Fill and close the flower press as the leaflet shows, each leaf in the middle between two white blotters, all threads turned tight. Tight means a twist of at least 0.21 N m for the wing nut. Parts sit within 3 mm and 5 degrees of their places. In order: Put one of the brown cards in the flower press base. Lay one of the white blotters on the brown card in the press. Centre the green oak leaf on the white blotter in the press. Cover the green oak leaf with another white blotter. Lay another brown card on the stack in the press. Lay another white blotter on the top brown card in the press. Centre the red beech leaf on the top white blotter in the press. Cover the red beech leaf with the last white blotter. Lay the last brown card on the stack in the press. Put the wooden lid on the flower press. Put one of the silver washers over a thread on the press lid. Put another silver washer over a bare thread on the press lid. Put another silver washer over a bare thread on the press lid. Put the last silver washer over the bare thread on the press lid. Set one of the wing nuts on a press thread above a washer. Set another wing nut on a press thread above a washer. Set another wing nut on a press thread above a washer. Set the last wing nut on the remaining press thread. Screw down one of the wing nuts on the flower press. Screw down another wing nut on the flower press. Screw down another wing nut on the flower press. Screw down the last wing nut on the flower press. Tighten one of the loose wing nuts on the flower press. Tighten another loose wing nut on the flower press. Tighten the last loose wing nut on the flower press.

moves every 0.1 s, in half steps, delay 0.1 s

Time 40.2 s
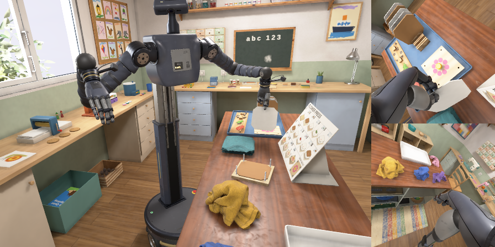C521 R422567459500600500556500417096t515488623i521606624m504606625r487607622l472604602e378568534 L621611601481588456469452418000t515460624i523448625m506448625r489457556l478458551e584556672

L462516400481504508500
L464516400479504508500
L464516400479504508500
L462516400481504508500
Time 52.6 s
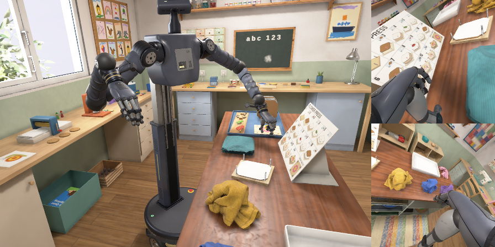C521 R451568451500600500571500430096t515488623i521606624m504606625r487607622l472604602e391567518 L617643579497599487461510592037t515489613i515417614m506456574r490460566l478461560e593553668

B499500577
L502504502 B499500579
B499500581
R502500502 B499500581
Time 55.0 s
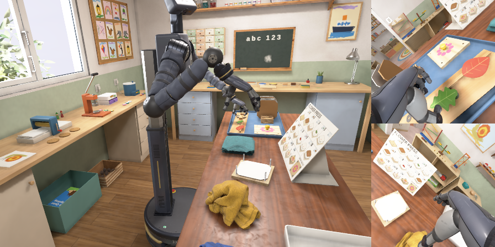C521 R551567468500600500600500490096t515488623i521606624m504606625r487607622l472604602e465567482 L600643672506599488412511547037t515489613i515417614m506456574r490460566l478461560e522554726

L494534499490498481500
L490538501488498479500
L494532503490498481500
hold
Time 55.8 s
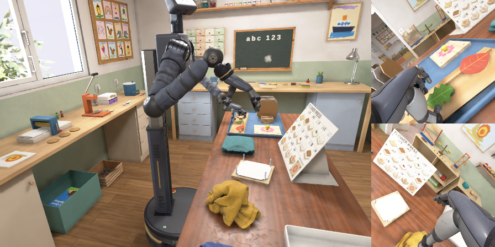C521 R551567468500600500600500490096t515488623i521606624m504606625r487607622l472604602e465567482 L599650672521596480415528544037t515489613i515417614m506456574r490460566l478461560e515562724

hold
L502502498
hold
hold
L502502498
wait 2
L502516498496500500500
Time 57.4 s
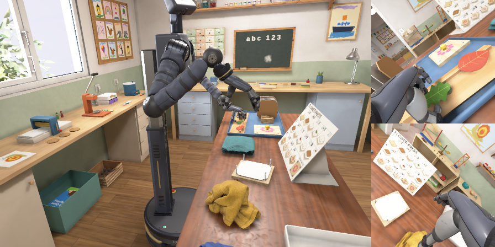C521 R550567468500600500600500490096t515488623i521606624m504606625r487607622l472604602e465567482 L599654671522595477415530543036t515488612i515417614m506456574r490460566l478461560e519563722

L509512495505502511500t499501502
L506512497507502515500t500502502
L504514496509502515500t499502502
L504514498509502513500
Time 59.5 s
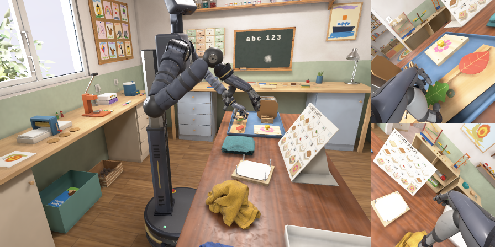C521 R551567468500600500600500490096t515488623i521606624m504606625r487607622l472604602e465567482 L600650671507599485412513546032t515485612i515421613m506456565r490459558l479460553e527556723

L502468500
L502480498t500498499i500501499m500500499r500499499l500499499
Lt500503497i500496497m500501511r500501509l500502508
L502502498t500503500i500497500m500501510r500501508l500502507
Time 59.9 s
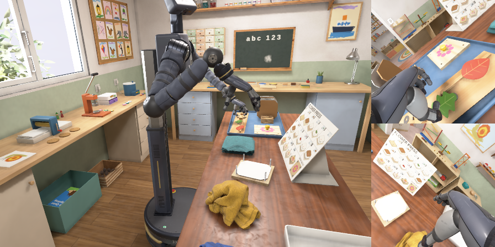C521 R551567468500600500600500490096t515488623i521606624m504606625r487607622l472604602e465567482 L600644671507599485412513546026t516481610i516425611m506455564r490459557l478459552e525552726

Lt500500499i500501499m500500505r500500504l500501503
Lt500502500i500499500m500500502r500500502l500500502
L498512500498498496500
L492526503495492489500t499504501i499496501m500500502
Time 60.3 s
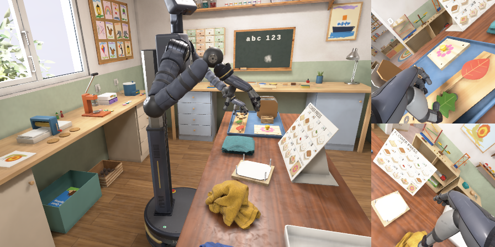C521 R551567468500600500600500490096t515488623i521606624m504606625r487607622l472604602e465567482 L600644671507599485412513546029t516484609i516423610m506457573r490460565l478461559e525552726

L485538509495486485500t499504503i499496503
L485538515496486483500i499497503
L489530513497488486500t500502502
L495516508
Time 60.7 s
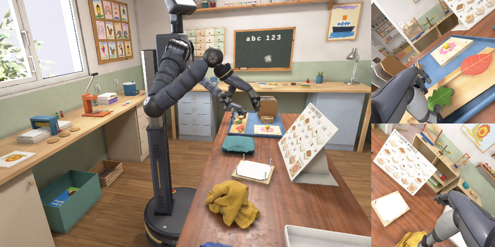C521 R551567468500600500600500490096t515488623i521606624m504606625r487607622l472604602e465567482 L597650673519597483411524538036t515488612i515418613m506456574r491460566l478461560e513563723

L502510502
L504514498500500500500
L502522496
L502522500
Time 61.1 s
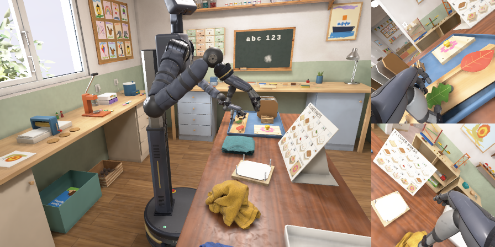C521 R551567468500600500600500490096t515488623i521606624m504606625r487607622l472604602e465567482 L597653673521596483410526536037t515489613i515418613m506456574r491460566l478461560e509567721

L502516500
L502516498
L504514498
L504512498
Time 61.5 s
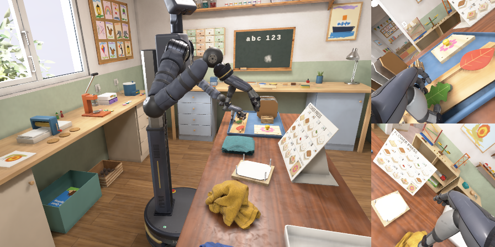C521 R551567467500600500600500490096t515488623i521606624m504606625r487607622l472604602e465567482 L598654673520596483410525536036t515488612i515418613m506456574r491460566l478461560e510568720

L506512497500500502500t500502501
L507514495501500506500
L506514497505500513500
L506516497506502517500
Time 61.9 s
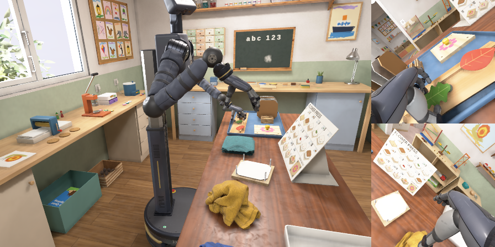C521 R550567468500600500600500490096t515488623i521606624m504606625r487607622l472604602e465567482 L598655673517597484409522536037t515489612i515418613m506456574r491460566l478461560e512567720

L506516497506502517500
L504516498505500513500t500501502
L504514498503500510500
Lt500501502
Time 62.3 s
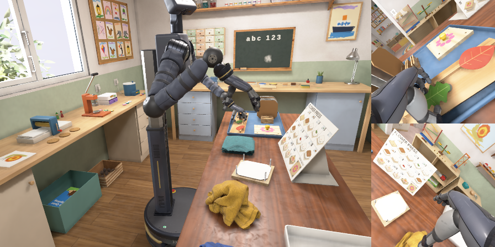C521 R551567468500600500600500490096t515488623i521606624m504606625r487607622l472604602e465567482 L599655672506599489408510538037t515489612i515418613m506456574r491460566l478461560e520563721

Lt501497498i500502498
Lt501495499i501504499m500500499r500500499l501500499
Lt501492499i501506499m500500497r500500497l501500497
Lt500495500i500504500
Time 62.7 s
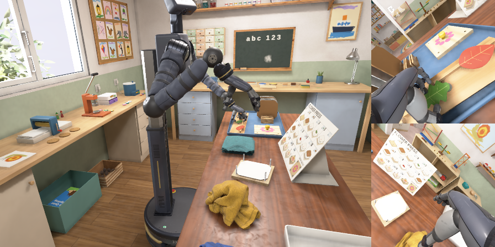C521 R551567468500600500600500490096t515488623i521606624m504606625r487607622l472604602e465567482 L599656672504599489408508538034t515487611i515420612m506456573r491460565l479461559e522562721

Li500503500m500500497r500500497l500500497
Lm500500497r500500497
L500506500m500500497l500499498
L500500500t501498500i501502499m500500497r499499498l500499498
L500492500m500500497
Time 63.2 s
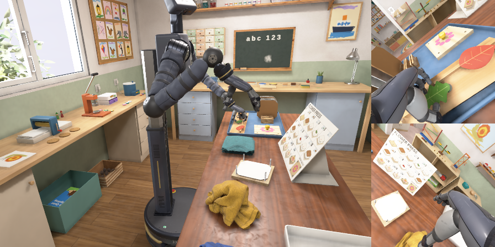C521 R551567468500600500600500490096t515488623i521606624m504606625r487607622l472604602e465567482 L599656672505599489408509538030t515484610i515422612m506456569r491460561l479461555e522562721

L502482500i500502499l500499499
L502474500t500498499i500502499m500499498r500499498l500499499
L500466498t499504500i499496500m500500508r500500506l501501506e500470518
L500462498t500501500i500499500m500501507r500500506l501502505
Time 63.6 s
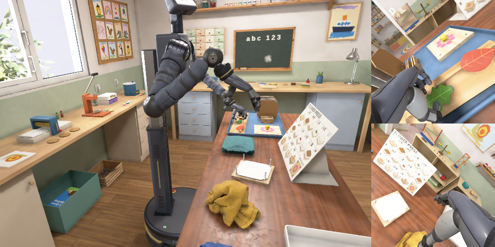C521 R551567468500600500600500490096t515488623i521606624m504606625r487607622l472604602e465567482 L599652672505599489408509538027t516482610i516424611m506456566r490459559l478459554e521560723

L502466500t500498499i500502499m500500502r500500501l500501501
L502478500m500500497l500500497
L502492498
Lt501504498i500496498m500500503r500500502l501500502
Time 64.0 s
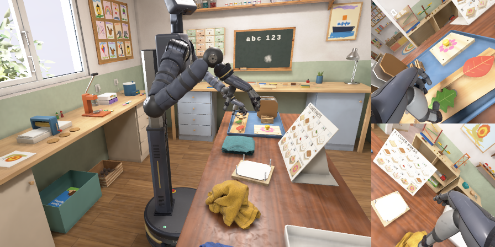C521 R551567468500600500600500490096t515488623i521606624m504606625r487607622l472604602e465567482 L599645673505599489408509538026t515481609i516425610m506456570r490459562l478461556e521555726

L502502498t500504500i500497499m500500505r500500504l500500504
Lt500503499i500497499l500500503
L500510500498500496500t499505504i499495505r500500502l500500502
L496526504495500487500
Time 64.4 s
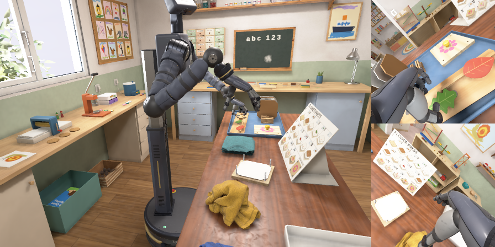C521 R551567468500600500600500490096t515488623i521606624m504606625r487607622l472604602e465567482 L599644672505599489408509538030t516484608i516422609m506457574r490460565l478461559e521555726

L492536503494498481500
L489536505492498479500
L491528505494498483500t500500501
L496516504
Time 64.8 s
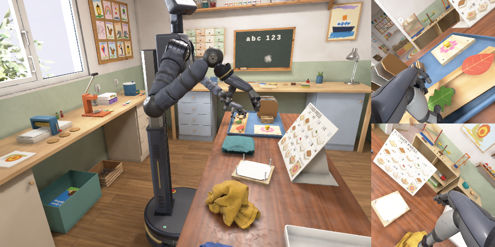C521 R551567468500600500600500490096t515488623i521606624m504606625r487607622l472604602e465567482 L597650673516597485409521537037t515489612i515417614m506457574r490460566l479461560e513563723

L502512500
L504516498
L502522498
L502520500
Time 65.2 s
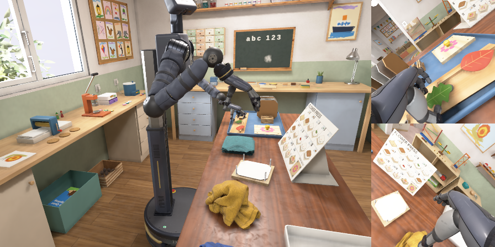C521 R551567468500600500600500490096t515488623i521606624m504606625r487607622l472604602e465567482 L597652673520597483410525536037t515489613i515417614m506457574r490460566l479461560e510566721

L502516500
L502514498
L504514498
L506514499
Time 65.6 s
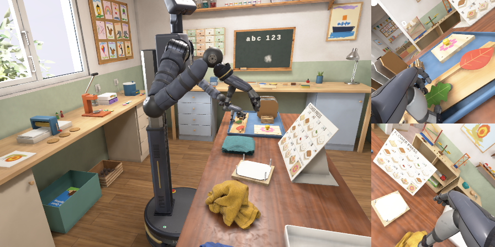C521 R550567467500600500600500490096t515488623i521606624m504606625r487607622l472604602e465567482 L597654673520597484410524536037t515489613i515417614m506457574r490460566l479461560e511567720

L506512499500500502500
L504510496503500506500t500502500
L504512496505502513500
L506512497506502517500t501502501
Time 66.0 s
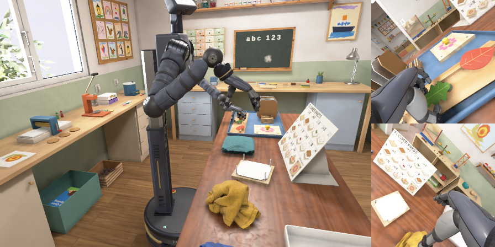C521 R550567468500600500600500490096t515488623i521606624m504606625r487607622l472604602e465567482 L598655673517597485409522536036t515488612i515417614m506457574r490460566l479461560e513567720

L506512499506500517500
L504512498505500515500
L502512500505502511500
hold
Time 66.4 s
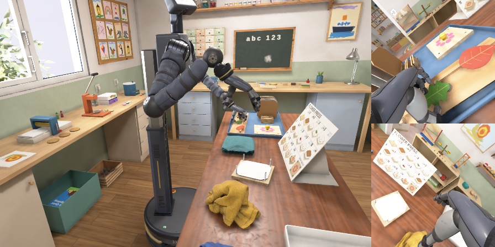C521 R551567468500600500600500490096t515488623i521606624m504606625r487607622l472604602e465567482 L599656672506599489408510538037t515489612i515417614m506457574r490460566l479461560e522561722

hold
hold
Lt500499499i500503496
Lt500498500i500502500
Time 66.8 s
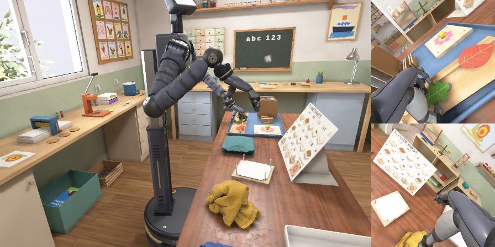C521 R551567468500600500600500490096t515488623i521606624m504606625r487607622l472604602e465567482 L599656673504599491408507538037t515489612i515417614m506457574r490460566l479461560e524560722

Lt500494499i501505500m500500498r500500498l500500498
Lt500493500i501506501m500500497r500500497l501500497
Lm500500497r500500497
Lt500493499m500500497r500500497l501499497
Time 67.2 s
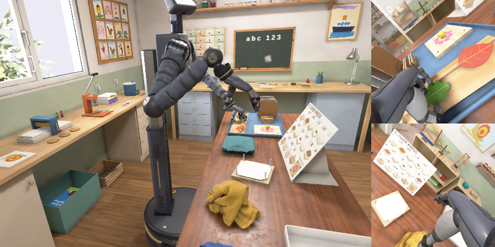C521 R551567468500600500600500490096t515488623i521606624m504606625r487607622l472604602e465567482 L598656673504599491408507539035t515488611i515419613m506457572r490460564l479461558e524560722

L502506500m500500497r500500497
L502500500m500500497r500500497l500500498
L502492500m500500497r500500497l500500498
L502484500
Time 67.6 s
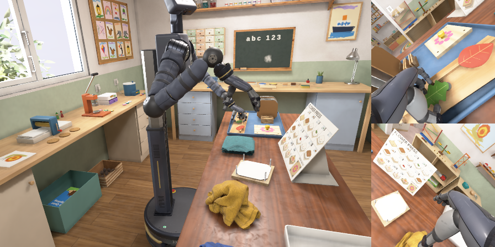C521 R551567468500600500600500490096t515488623i521606624m504606625r487607622l472604602e465567482 L598656673504599490408507539031t515485611i516422613m506456568r490460560l479460555e524560722

L500480498i500502499m500500497r500499497l500499498
L500470498t500505499i499496498m500500502r500500502l500500502
L502462500t500504500i499496500m500500508r500500508l500501506
L502464500t501504498i500496498
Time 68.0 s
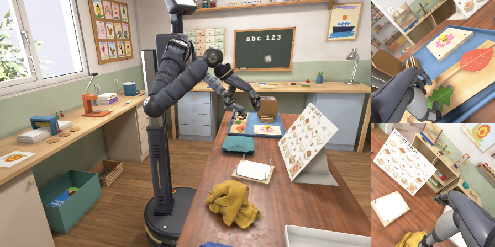C521 R551567468500600500600500490096t515488623i521606624m504606625r487607622l472604602e465567482 L598651673504599490408507538027t515482610i516424612m506457566r490459558l479460553e523557724

L502472498t500501500i500500499r500500504
L502484498t500497500i501504499m500500499r500500499l501500499
Lt499500500i500501500m500500501r499500500l500500501
Lt500498499i500502499m500500499r500500499l501500500
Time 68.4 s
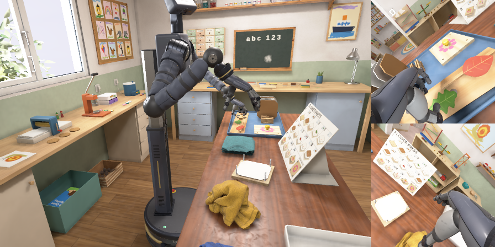C521 R551567468500600500600500490096t515488623i521606624m504606625r487607622l472604602e465567482 L598644673504599490408508538031t515485609i516422610m506457573r490460565l479461559e523553727

Lt500496499i500503499m500500497r500500497l500500498
Lr500500498l501500498
L500520500504498502500t500499500i500501500m500500499
L496542502512496505500t500504503i499496503m500500502r500500501l500500501
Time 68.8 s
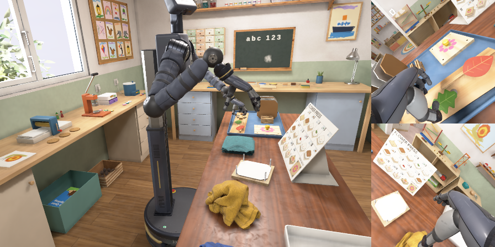C521 R551567468500600500600500490096t515488623i521606624m504606625r487607622l472604602e465567482 L598644673504599491408507538025t515481609i516426610m506457570r490460563l479461557e523553727

L496548502513496507500t500508504i499492504m500500504r500500502l500500502e506526484
L498542502512496505500r500500502e508522485
L500526500508496503500r500500502l500500502e503514490
L500514500t500502501l500500501e500504498
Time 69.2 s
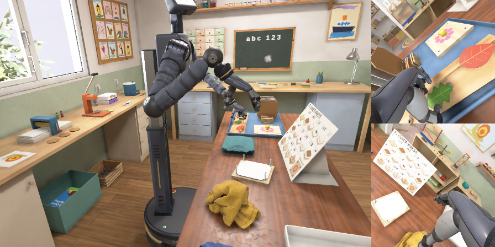C521 R551567468500600500600500490096t515488623i521606624m504606625r487607622l472604602e465567482 L597653673500600499407500536036t515488612i515418613m506457574r490460565l479461559e524558723

L502510500
L500518500
L500522498
L502520498
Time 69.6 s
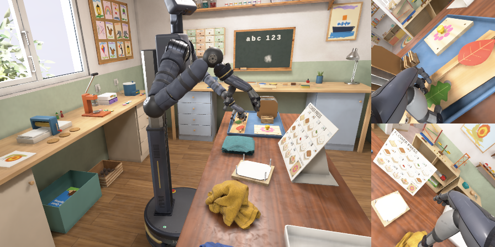C521 R551567468500600500600500490096t515488623i521606624m504606625r487607622l472604602e465567482 L597656674500600500406500535037t515489613i515418614m506457574r490460566l479461560e524560722

L502514498
Lt500497498i500502496
Lt500497500i500502500
Lt501494499i501505500m500500498r500500498l500500499
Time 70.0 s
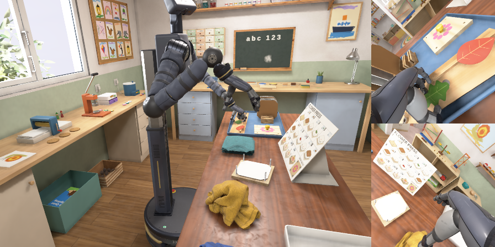C521 R550567468500600500600500490096t515488623i521606624m504606625r487607622l472604602e465567482 L597657673500600500406500535036t515488611i515419611m506457574r490460566l479461560e524561721

Lt501492498i501507499m500500497r500500497l501500497
Lm500500497r500500497
Lm500500497r500500497l501499497
Lm500500497r500500497
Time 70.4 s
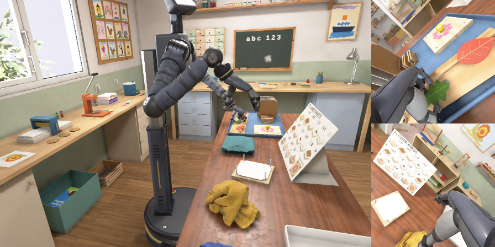C521 R551567468500600500600500490096t515488623i521606624m504606625r487607622l472604602e465567482 L597657673500600500406500535034t515487611i515420612m506456571r490460563l479461557e524562721

L502502500m500500497r500500497l500500498
L502494500m500500497r500500497l500500498
L502484500
L502478498m500500497r500499497l500499498
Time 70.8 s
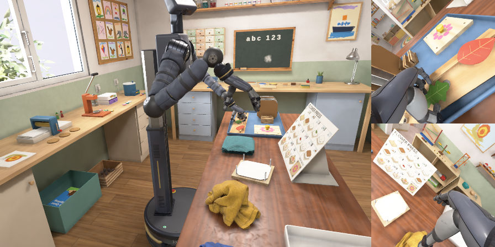C521 R551567468500600500600500490096t515488623i521606624m504606625r487607622l472604602e465567482 L597656674500600500406500535028t516483610i516424611m506456567r490460559l479460554e524561722

L500470500m500500497l500499498
L500462498t500505499i500495498m500500503r500500503l500501502
L502462500t499505501i499496500m500500509r500500508l500502507
L502470498t500501500i500500499m500500506r500500506l500501505
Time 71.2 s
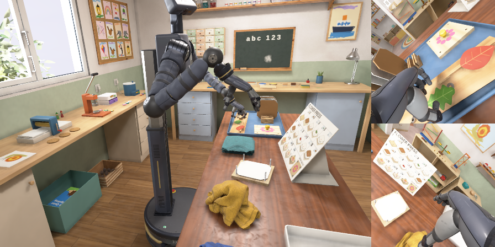C521 R551567468500600500600500490096t515488623i521606624m504606625r487607622l472604602e466567482 L597648673500600500406500535028t516483609i516424609m506457567r491460560l479460554e523557724

L502484500t500502500i500499500m500500505r499500505l500500504
Lt500499499i500501499m500500501r499500501l501500501
Lt500496499i500503499m500500497r500500497l501499498
L502504498t500496499m500500497r500500497
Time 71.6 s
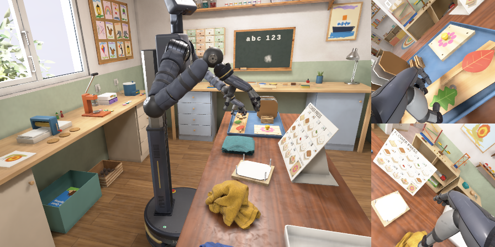C521 R551567468500600500600500490096t515488623i521606624m504606625r487607622l472604602e465567482 L597645674500600500406500535029t515484609i516423609m506457573r490460565l479461559e523554726

Lt501502499i500497500m500500502r500500502l500500501
Lt500504499r500500502l500500502
L502508500t499507504i499492505r500500502l500500502
L500518500500502500500i499495505r500500501l500500501
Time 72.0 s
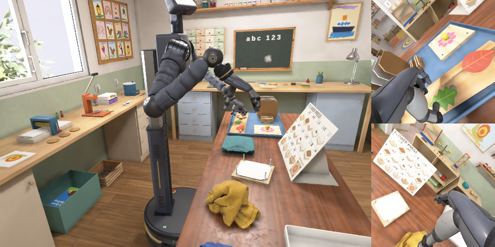C521 R551567468500600500600500490096t515488623i521606624m504606625r487607622l472604602e465567482 L597645674500600500406500535030t516484608i516422609m506457574r490460565l479460559e523554726

L498528500500504500500
L498532500500506500500t500502502
L498532500502506500500
L500528500
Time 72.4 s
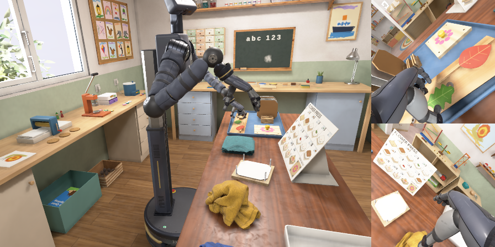C521 R551567468500600500600500490096t515488623i521606624m504606625r487607622l472604602e465567482 L596650674500600500408500538037t515489613i515417614m506457574r490460566l479461559e523556725

L500522500500502500500
hold
L502508500
L502514500
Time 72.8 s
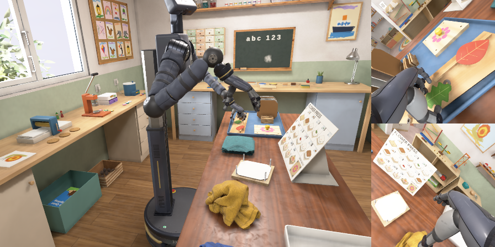C521 R551567468500600500600500490096t515488623i521606624m504606625r487607622l472604602e465567482 L596654674500600500408500540037t515489613i515417614m506457574r490460566l479461559e524558723

L502520500
L502522500
L502518498
L500512498
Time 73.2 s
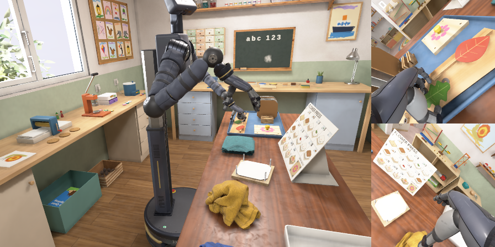C521 R551567468500600500600500490096t515488623i521606624m504606625r487607622l472604602e465567482 L596656674500600500408500540038t515490613i515417614m506457574r490460566l479461560e524560722

hold
hold
Lt501496496i501503496
Lt501495499i501504499m500500499r500500499
Lt501493499i501507499m500500497r500500497l500500498
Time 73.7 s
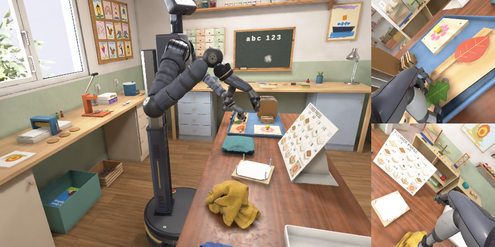C521 R551567468500600500600500490096t515488623i521606624m504606625r487607622l472604602e465567482 L596657674500600500408500539036t515489612i515418612m506457574r490460566l479461559e524560722

Lt501492499i501507499l501500497
Lm500500497r500500497
Lm500500497r500500497l501499498
Lm500500497r500500497l501500498
